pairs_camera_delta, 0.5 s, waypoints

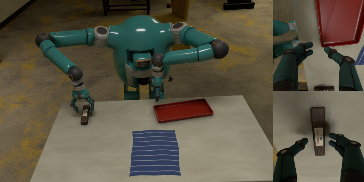R -294 106 1435, 7 82 57, 100 -9 1, 56, tips 0 -37 145, 12 36 146, -12 36 146. L 115 33 1448, 1 82 57, -4 57 -82, 30, tips 0 24 145, 12 -23 146, -12 -23 146. Base. Camera 1721, -6 -83 -56

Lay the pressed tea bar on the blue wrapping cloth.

R: position x=+3 y=+21 z=+14 grip=-36 thumb thumb_x=+0 thumb_y=+10 thumb_z=+0 index index_x=+0 index_y=-9 index_z=+0 middle middle_x=+0 middle_y=-9 middle_z=+0 | L: position x=+0 y=+0 z=+0 thumb thumb_x=+0 thumb_y=+0 thumb_z=-1 index index_x=+0 index_y=-1 index_z=+0 middle middle_x=+0 middle_y=-1 middle_z=+0 | base forward=+0 left=+0 turn_left=+0.0
